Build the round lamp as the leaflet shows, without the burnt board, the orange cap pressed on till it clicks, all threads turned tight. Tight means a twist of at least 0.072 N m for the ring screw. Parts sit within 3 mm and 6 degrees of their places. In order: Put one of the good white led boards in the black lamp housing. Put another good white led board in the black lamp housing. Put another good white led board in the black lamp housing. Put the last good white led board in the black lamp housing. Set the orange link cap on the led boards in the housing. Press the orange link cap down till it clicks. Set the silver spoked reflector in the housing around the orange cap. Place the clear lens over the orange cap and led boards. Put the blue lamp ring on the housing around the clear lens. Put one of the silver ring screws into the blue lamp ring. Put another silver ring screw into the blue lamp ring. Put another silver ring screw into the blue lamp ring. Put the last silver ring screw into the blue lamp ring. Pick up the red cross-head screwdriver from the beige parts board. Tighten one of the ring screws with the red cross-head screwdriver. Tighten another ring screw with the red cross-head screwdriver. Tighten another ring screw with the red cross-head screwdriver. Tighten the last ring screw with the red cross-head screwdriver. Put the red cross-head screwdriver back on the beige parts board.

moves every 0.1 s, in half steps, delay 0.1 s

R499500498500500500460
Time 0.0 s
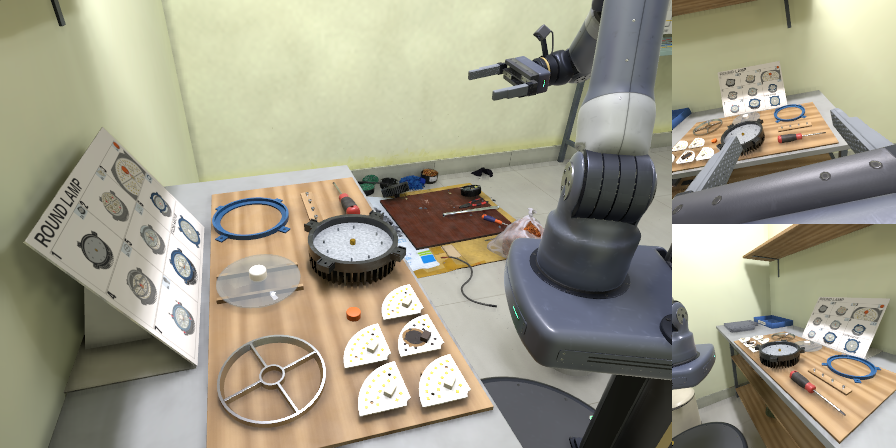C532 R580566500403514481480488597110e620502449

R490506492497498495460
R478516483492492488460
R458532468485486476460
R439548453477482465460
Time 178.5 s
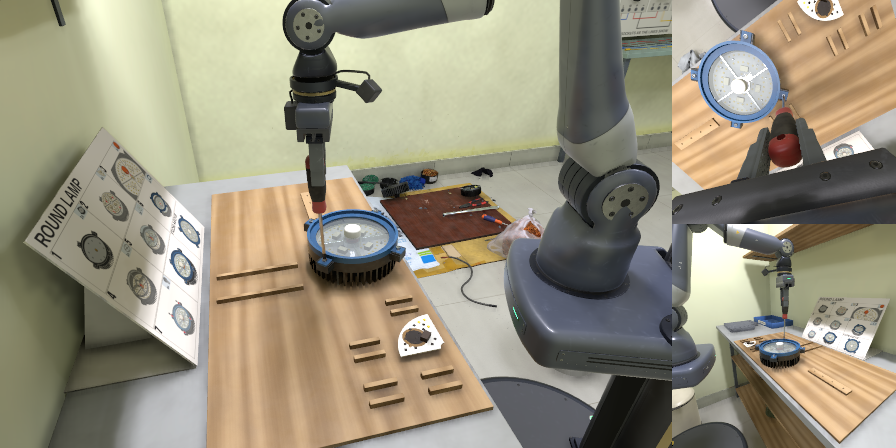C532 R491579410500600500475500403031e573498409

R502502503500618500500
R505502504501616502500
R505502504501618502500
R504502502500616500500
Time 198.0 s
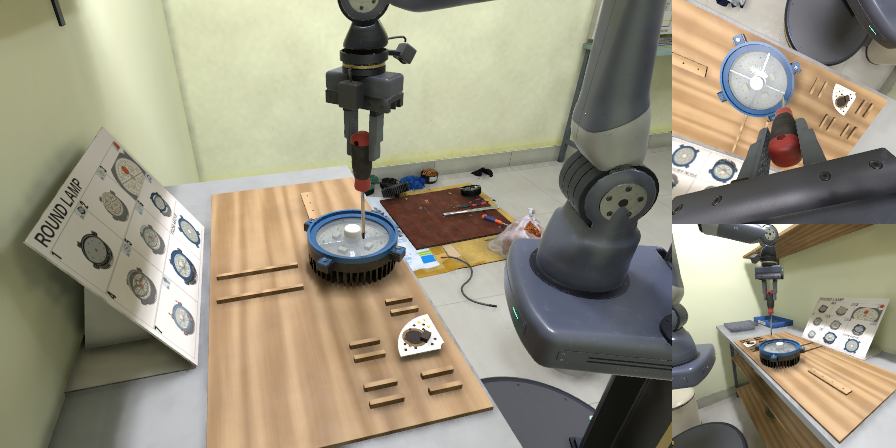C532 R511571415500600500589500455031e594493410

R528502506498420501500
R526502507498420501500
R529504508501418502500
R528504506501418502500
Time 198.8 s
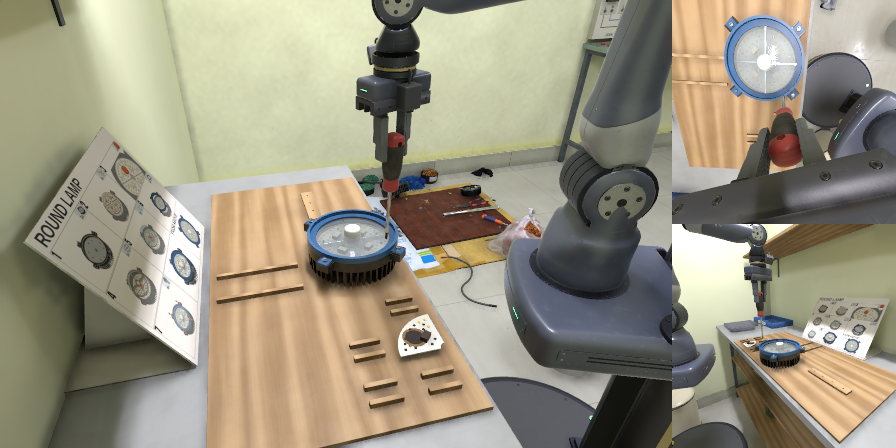C532 R523573417500600500574500568031e605492409

R523508507500426500500
R518512505500446500500
R511512502500468500500
R506508501500484500500
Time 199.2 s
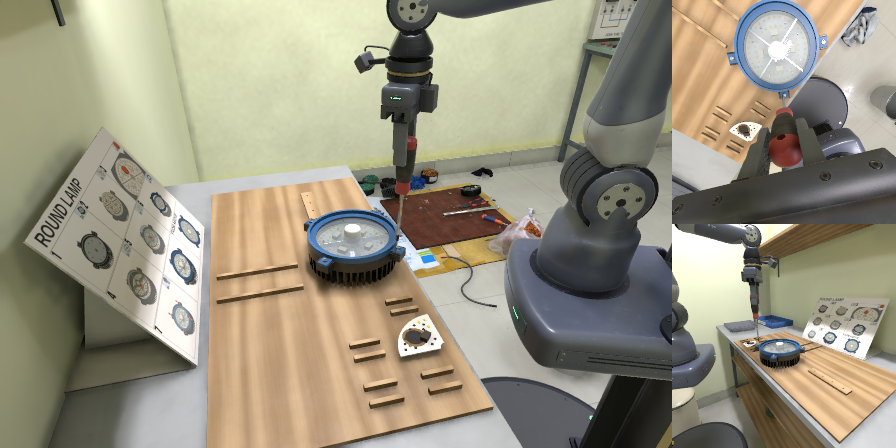C532 R527576419500600500536500593031e608492409

hold
hold
hold
R500502500
R500506500
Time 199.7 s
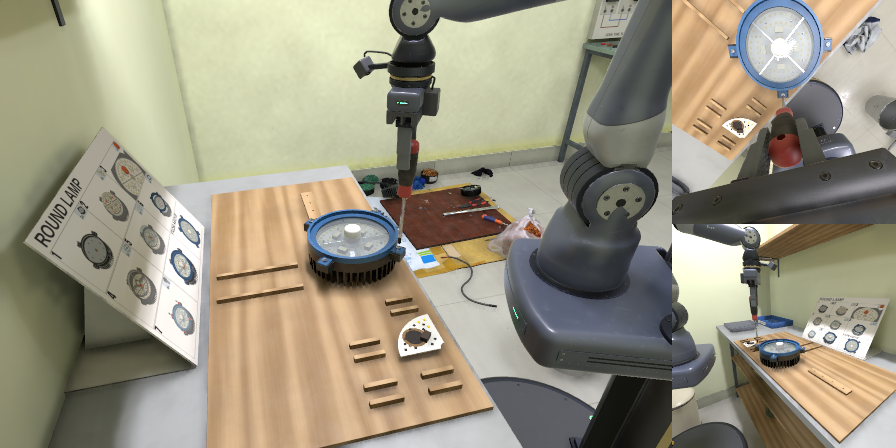C532 R527576419500600500531500595031e607492409

R500512500
R500514500500508500500
R500510500500546500500
R500508500500588500500
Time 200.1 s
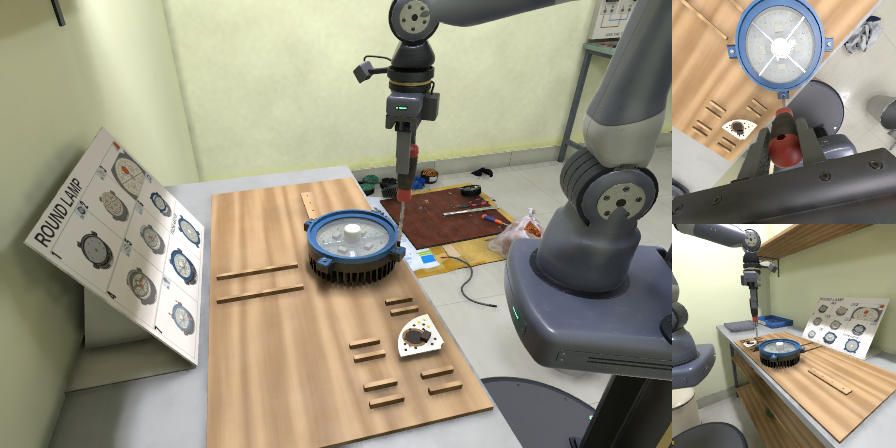C532 R527578418500600500538500593031e607491409

R499508498500608500500
R499508498500614500500
R497508499500614500500
R498508501500614500500
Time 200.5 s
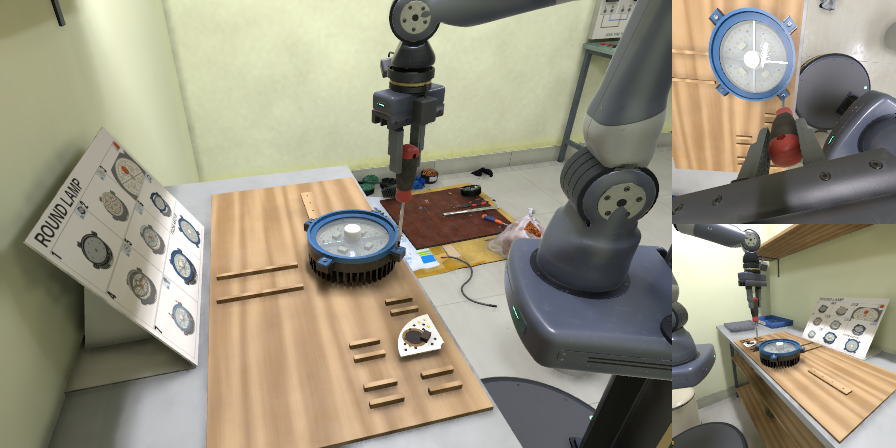C532 R527578418500600500592500539031e607492409

R498508501499612498500
R498506501500614500500
R498506501500612500500
R498506501500612500500
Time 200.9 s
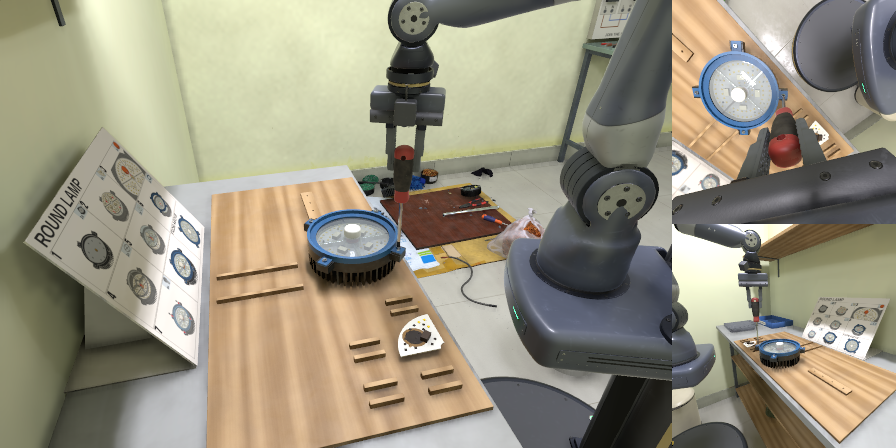C532 R526579418499600500591501458031e606492409

R498506504499612498500
R498506504499614498500
R499506503500612500500
R501506502500614500500
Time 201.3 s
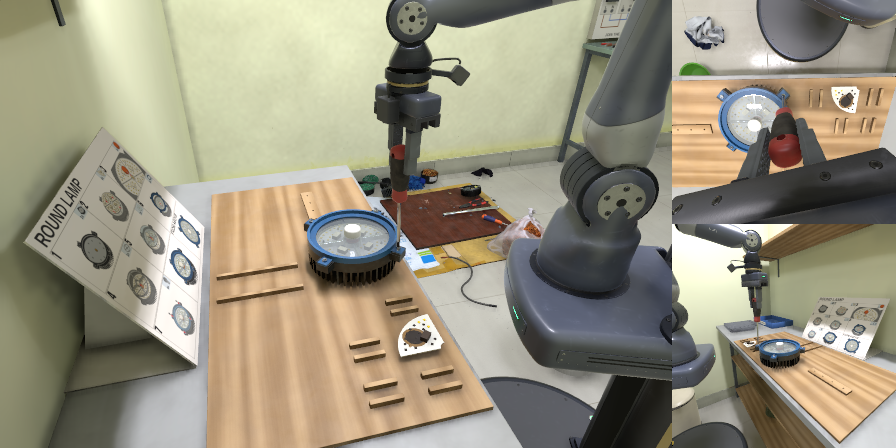C532 R526579418500600500530500405031e606492409

R500506504500614500500
R500506504499614498500
R502506503499614498500
R502506503500612500500
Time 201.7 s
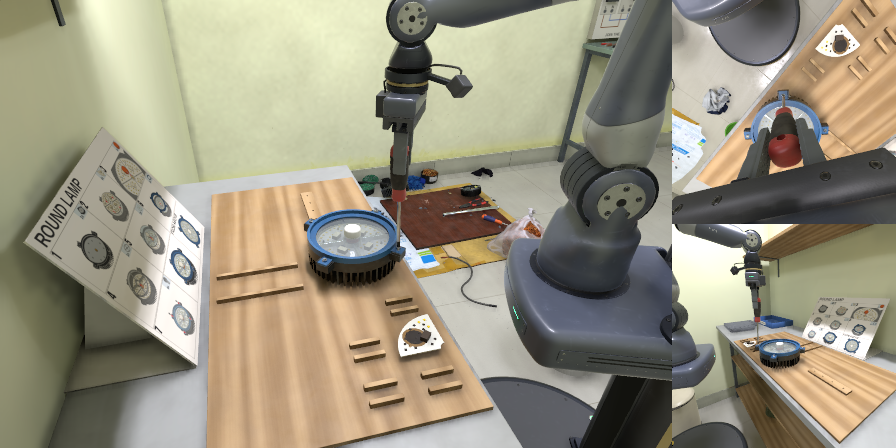C532 R526579419500600500449500414031e606492409

R504506502500614500500
R502506503499612498500
R504506502499614498500
R503506501500612500500
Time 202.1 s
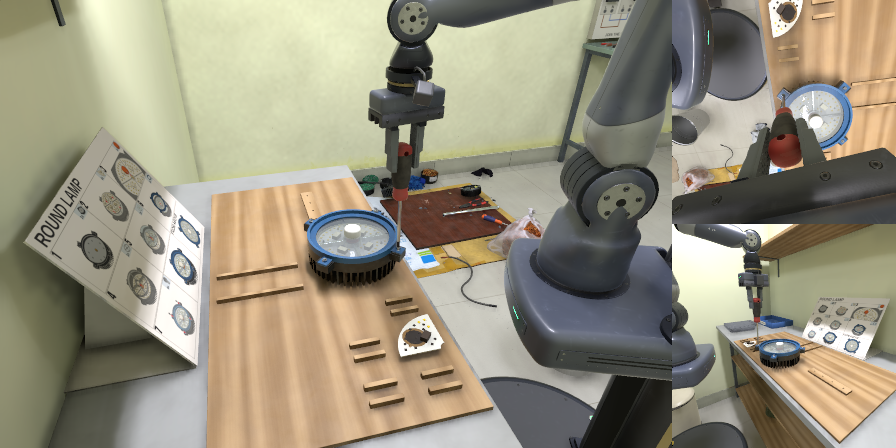C532 R526579419500600500402500480031e606492409

R503506501500614500500
R503506501499612498500
R503506501499614498500
R503506498500614500500
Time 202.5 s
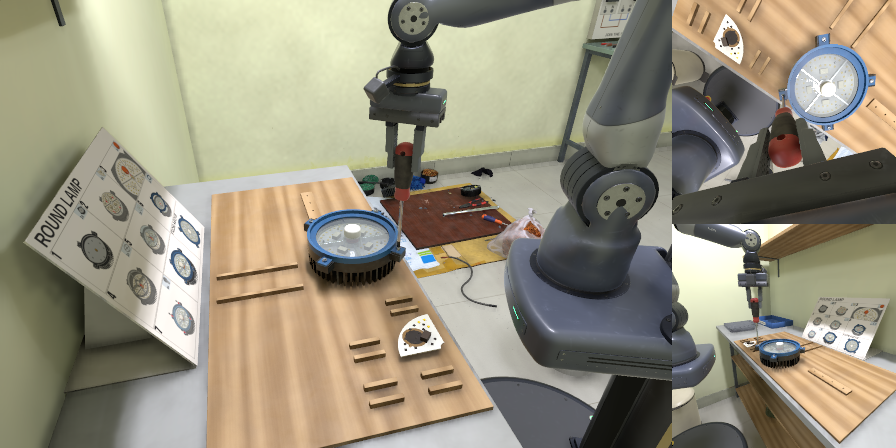C532 R527579419500600500419500559031e606492409

R503506498500614500500
R502504499499604498500
R500498500499560498500
R501492502500504500500
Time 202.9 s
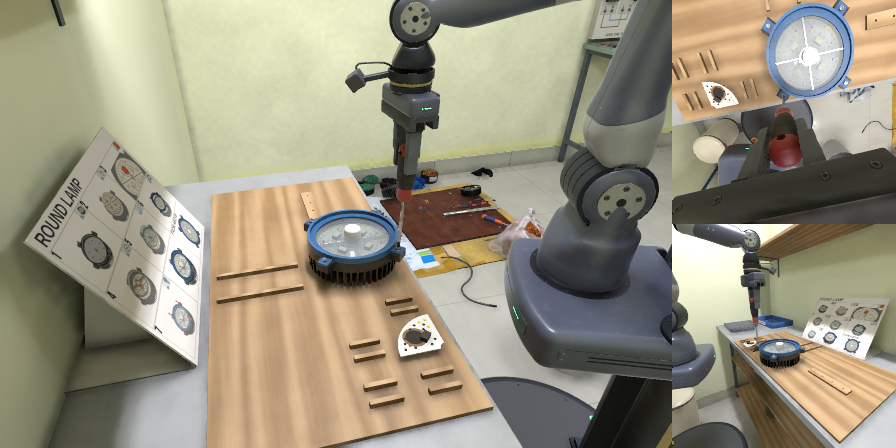C532 R527579419500600500483500598031e607492409

R501492502500448500500
R499494503500408500500
R498498501500390500500
R498498501498388501500
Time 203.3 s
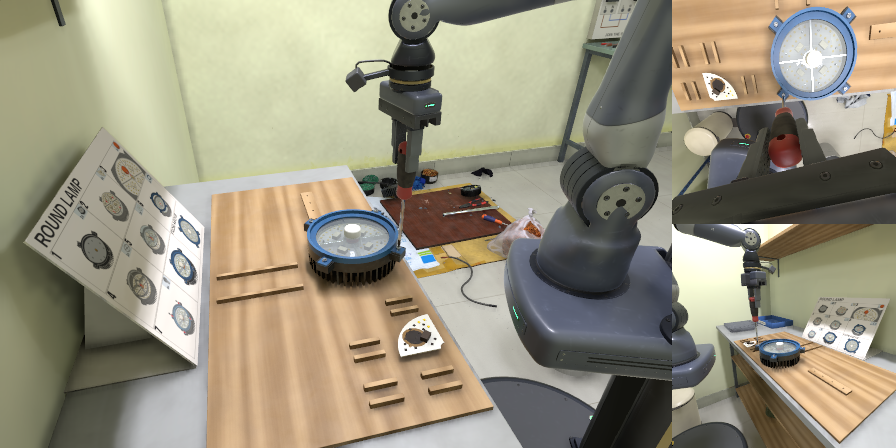C532 R527578419500600500441500581031e607492409

R499500503498388501500
R499500503501388502500
R498500501501386502500
R497498499500386500500
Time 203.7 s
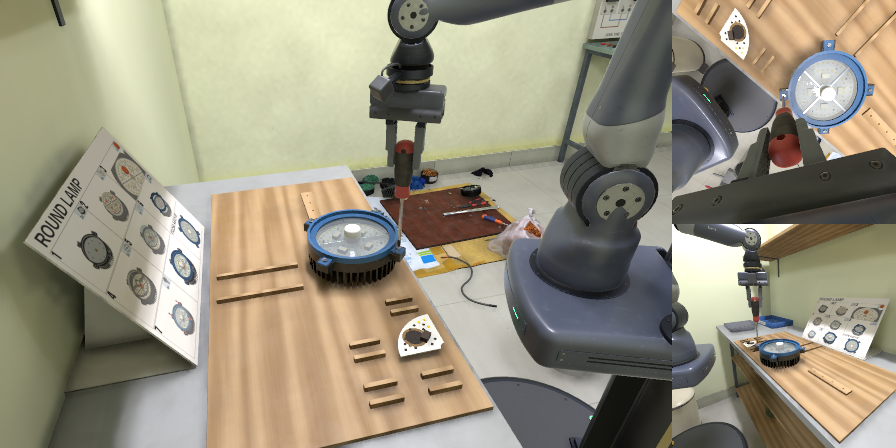C532 R527578419499600500400499510031e607492409

R497498499500386500500
R499500498500386500500
R500500500500386500500
R500500500500388500500
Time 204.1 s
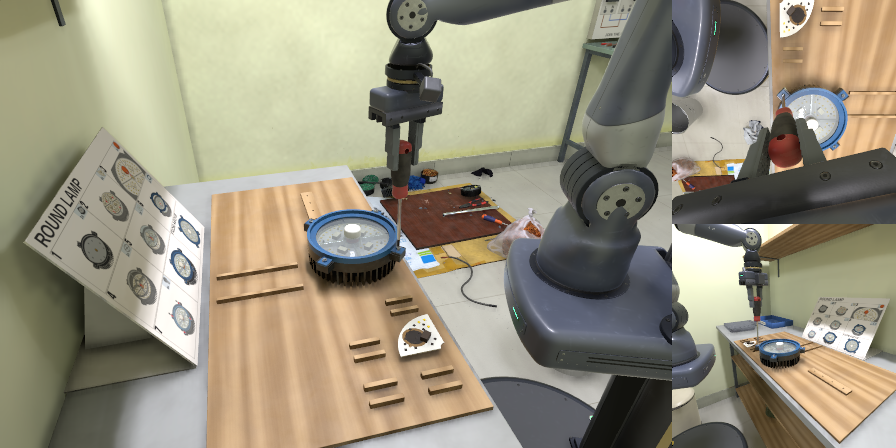C532 R526578419500600500427500432031e606492409

R500498500500388500500
R501498497501386502500
R501500497501386502500
R502500499500388500500
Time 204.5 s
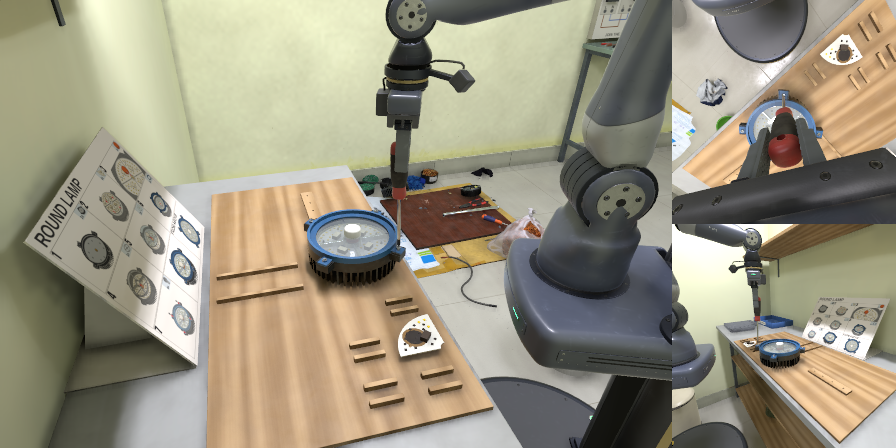C532 R526577418499600500502500400031e607492409

R502500499500386500500
R503498501500388500500
R503498501500386500500
R503500501501388502500
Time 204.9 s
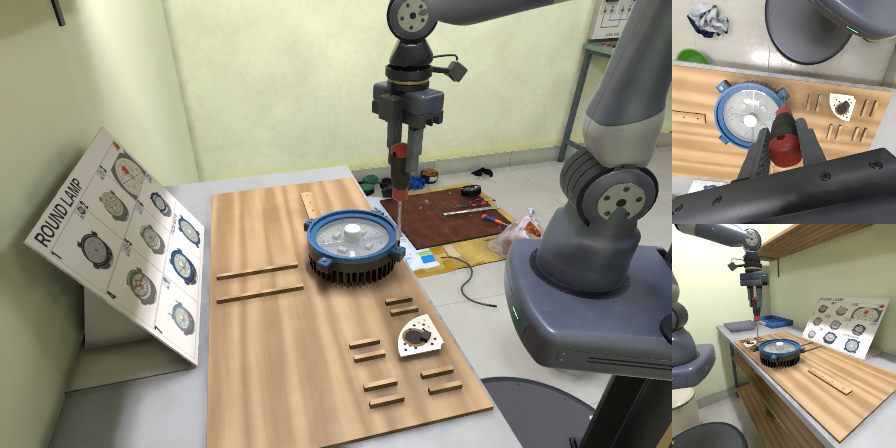C532 R526577418500600500576500435031e607492409

R503500501501388502500
R503500501500394500500
R503506501500432500500
R501512502
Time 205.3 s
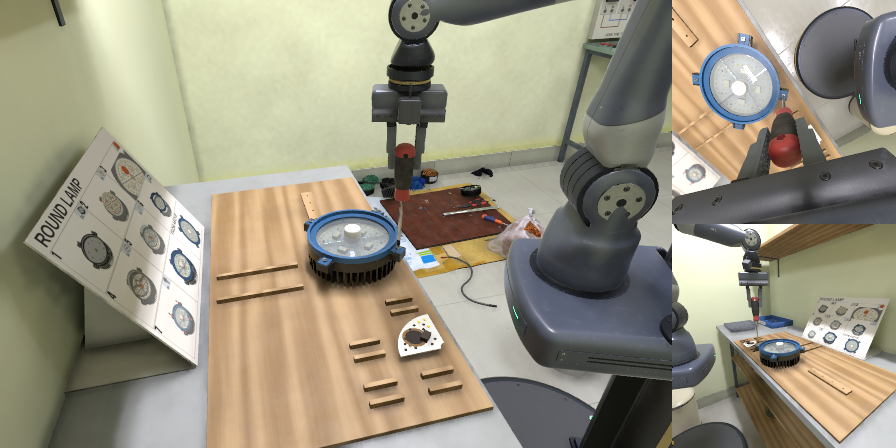C532 R527578418500600500600500507031e607492409

R501508502500496500500
hold
hold
R498504501500548500500
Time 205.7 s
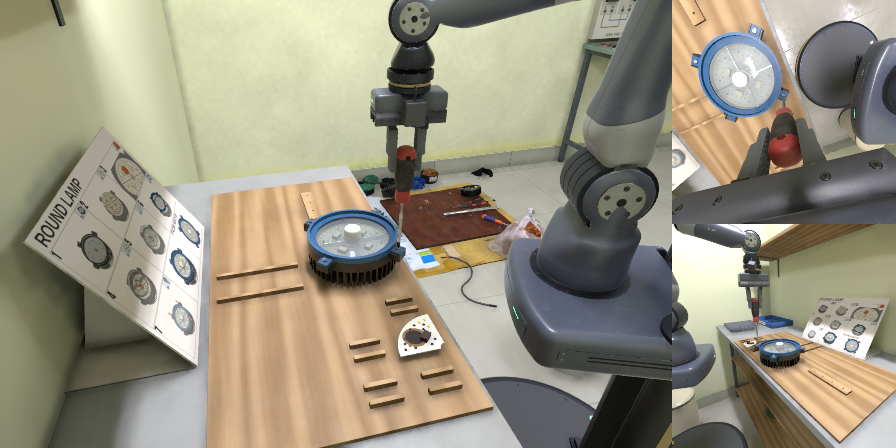C532 R527579418500600500599500512031e607491409

R498504501500596500500
R497504502500616500500
R497504502500618500500
R497504502500616500500
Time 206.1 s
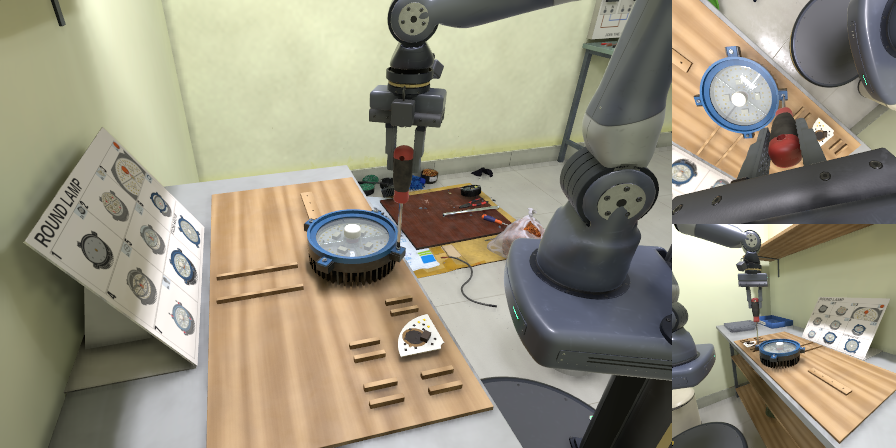C532 R526579418500600500586500449031e606492409

R499504503500616500500
R499504503500618500500
R499504503500618500500
R500504504500618500500
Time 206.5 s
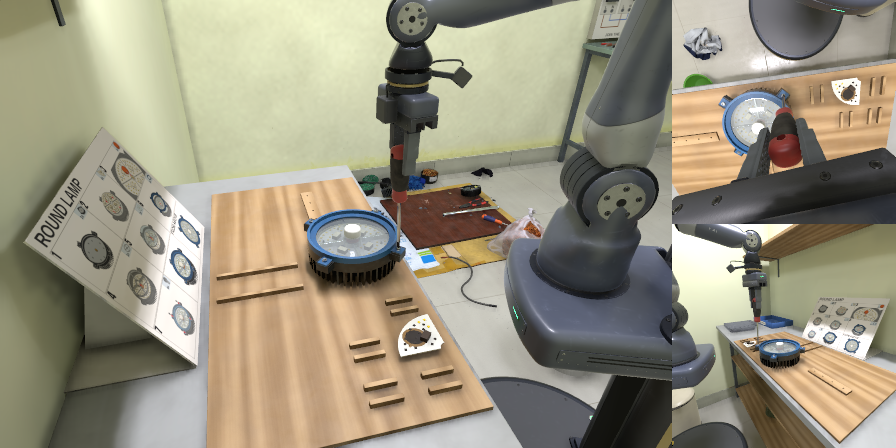C532 R526579418500600500517500402031e606492409

R500504504500616500500
R500504504500616500500
R502504503500618500500
R502504503500616500500
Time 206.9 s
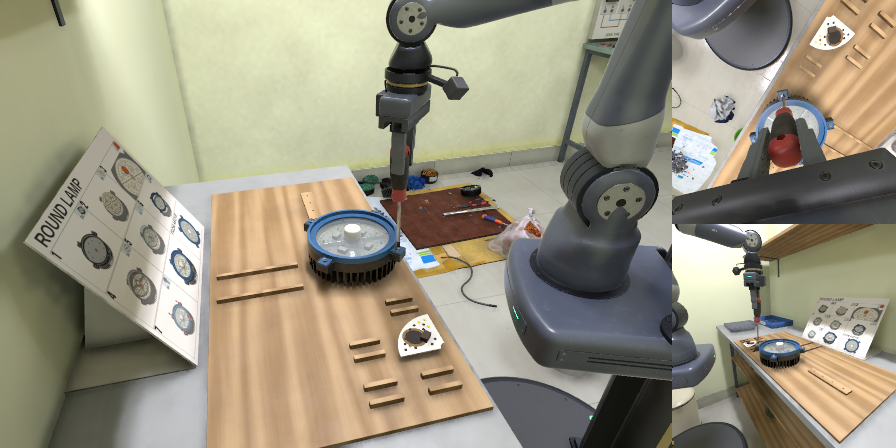C532 R526579419499600500437500422031e606492409

R502504503500616500500
R502504503499616498500
R504504502500618500500
R503504501500618500500
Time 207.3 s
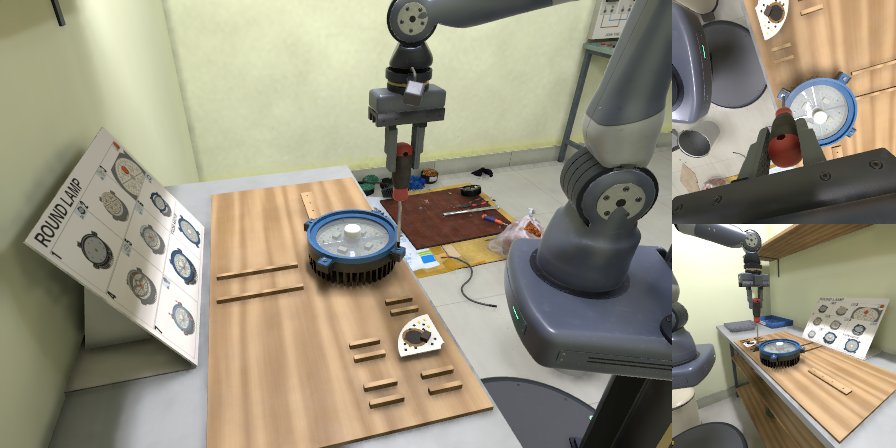C532 R526579419500600500400500496031e606492409

R503504501500618500500
R503504501499616498500
R504504500499618498500
R503504498500616500500
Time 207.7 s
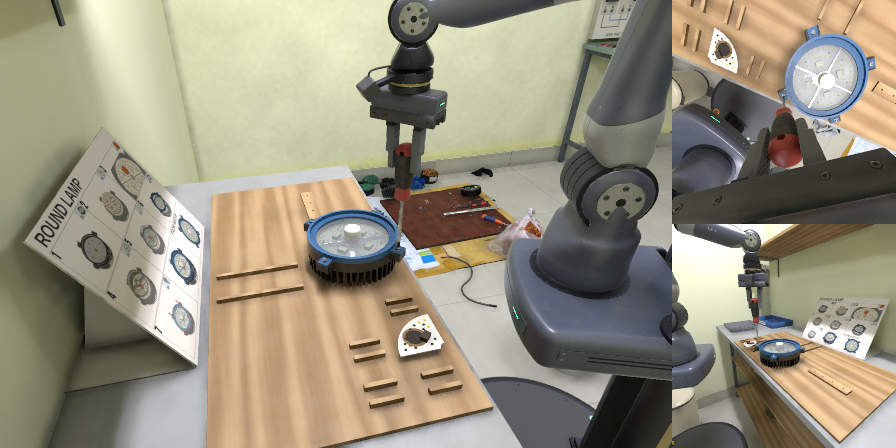C532 R527579419500600500432500573031e607492409

R503502498500608500500
R502496499499562498500
R500490500499504498500
R499490503500448500500
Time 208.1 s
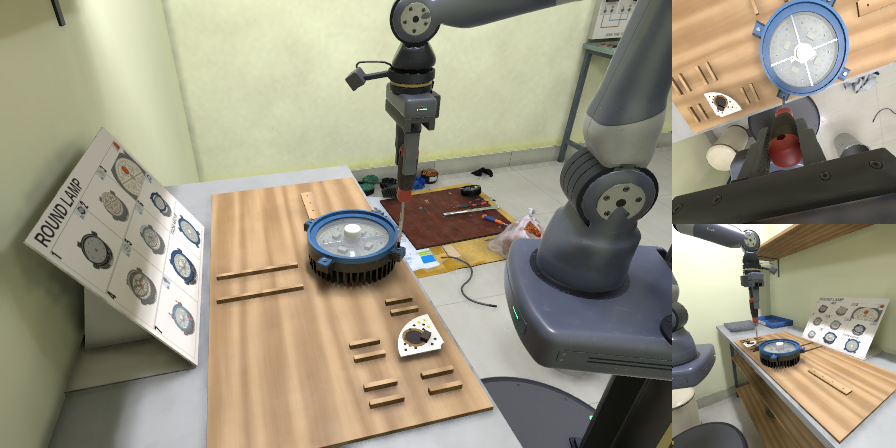C532 R527578419500600500483500599031e607492409

R499494503500408500500
R499498503500392500500
R498500501500388500500
R498500501499388503500
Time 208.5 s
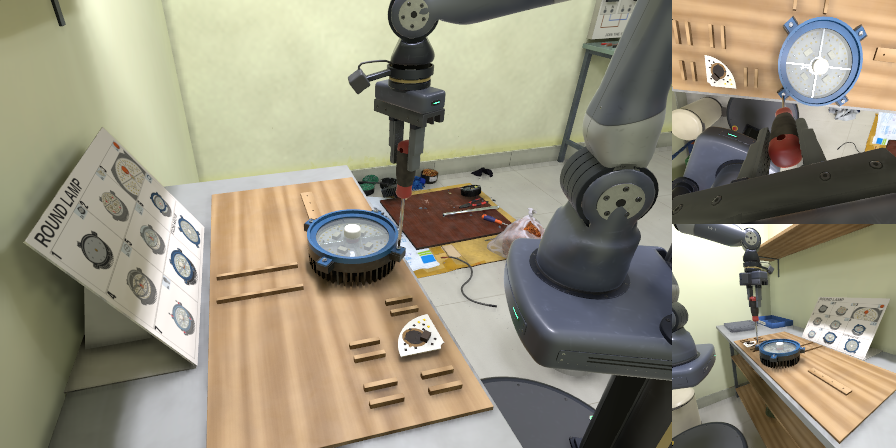C532 R527577419500600500426500567031e607492409

R498500501498386501500
R499498503500386500500
R497498502501388502500
R498500501501388502500
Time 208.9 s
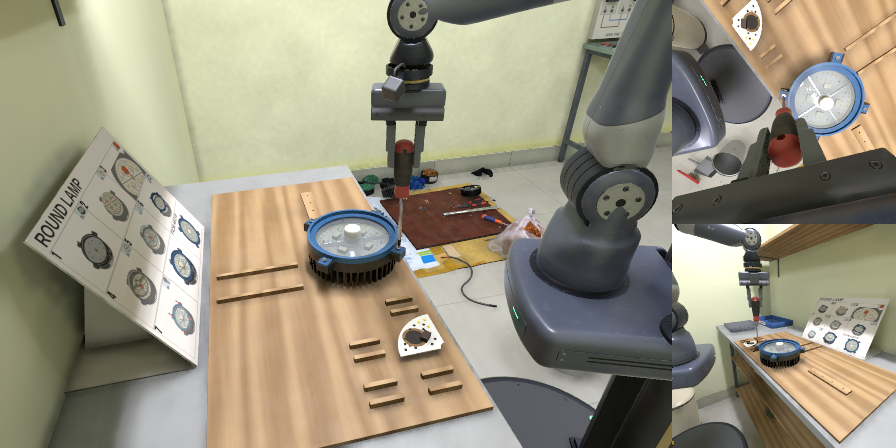C532 R526577419500600500401500489031e607492409

R499500498500386500500
R499500498500388500500
R499498498500388500500
R502498499500386500500
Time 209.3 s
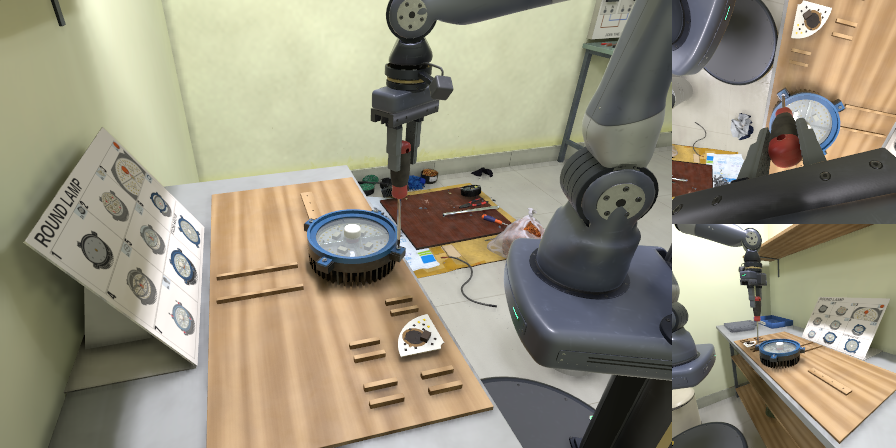C532 R526577419499600500442500419031e606492409

R502500499500386500500
R502500499501388502500
R501500497501388502500
R502498499500386500500
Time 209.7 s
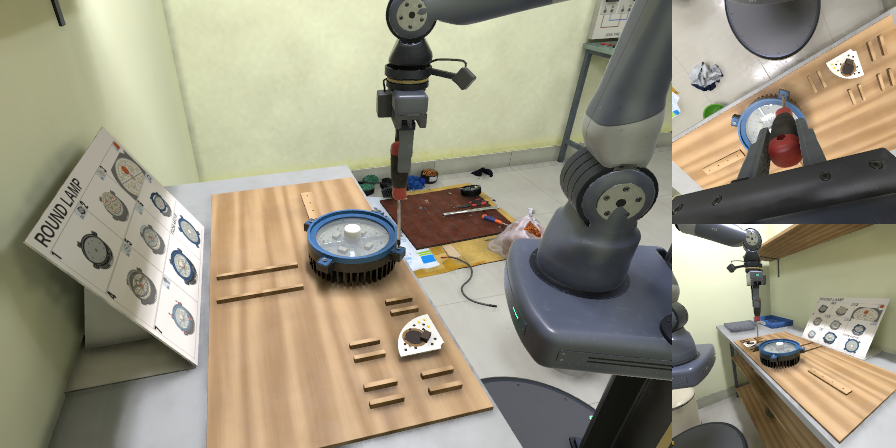C532 R526577418499600500523500403031e607492409

R502500499500388500500
R502500499500388500500
R503498501501388502500
R503498501501386502500
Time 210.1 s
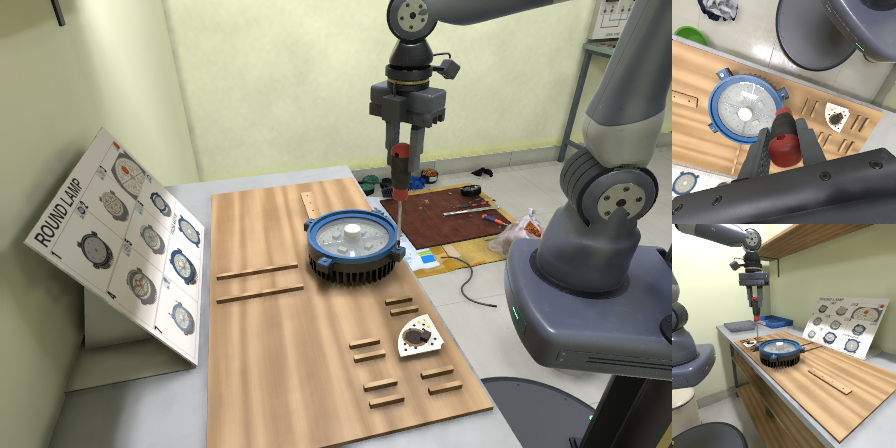C532 R526578418500600500588500452031e607492409

R503500501500396500500
R503506501500434500500
R501512502500476500500
hold
